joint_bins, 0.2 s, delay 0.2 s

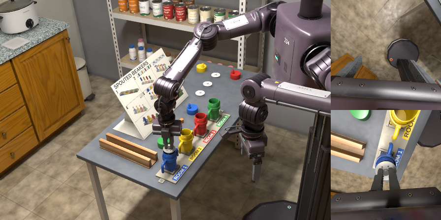R joints 85 0 -111 50 -70 9 -109, 572 -16 139, 0 0 -100, -95 31 0, 12. L joints 143 75 -141 133 -83 10 143, 342 313 298, 0 0 -100, 0 -100 0, 110. Torso joints 891. Base. Camera 656 1202 1183, -6 -81 -58, -99 12 -8

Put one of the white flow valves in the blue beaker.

128 128 128 128 128 128 128 15 128 128 128 128 128 128 128 255 128 128 128 128
